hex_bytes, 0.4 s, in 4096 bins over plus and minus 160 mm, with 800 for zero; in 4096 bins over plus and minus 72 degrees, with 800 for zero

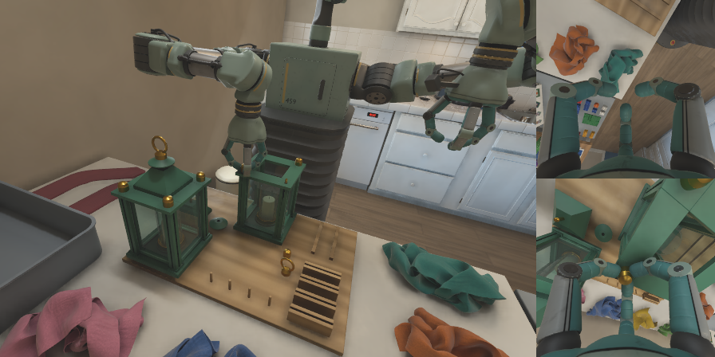R -31 324 592, 0 100 0, 92 0 -38, 15, tips 0 -16 132, 14 6 132, -12 10 132. L 386 169 488, 0 100 1, -57 0 82, 29, tips 0 23 133, 19 -11 133, -20 -11 133. Base. Camera 530, 5 50 87, 100 -9 0

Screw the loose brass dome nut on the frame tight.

80080080080280093CFF680080C7FC8008008007F37F6809800800800800800800CC2800800800800800800800800800800800800
